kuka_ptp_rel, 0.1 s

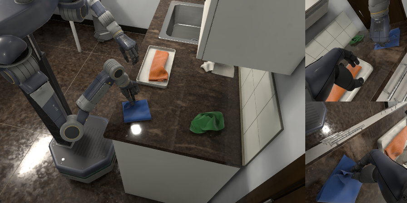R joints 16 40 -56 105 35 -102 -59, 442 -46 935, 45 -34 -82, -17 87 -46, 0, tips 14 39 126, 24 49 125, 7 52 127, -10 42 58, -21 41 53. L joints 93 73 -105 141 42 -41 31, 377 159 1014, 30 -17 -94, -82 46 -35, 39, tips 15 -20 124, 24 -74 125, 6 -74 125, -10 -40 66, -22 -39 59. Torso joints 604. Base. Camera 658 -655 1761, -11 61 -79, 97 23 3

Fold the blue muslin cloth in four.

R: PTP_REL {A1 -1.57, A2 1.91, A3 1.12, A4 -2.95, A5 2.56, A6 -1.93, A7 -0.04}
L: GRIP(39.4)
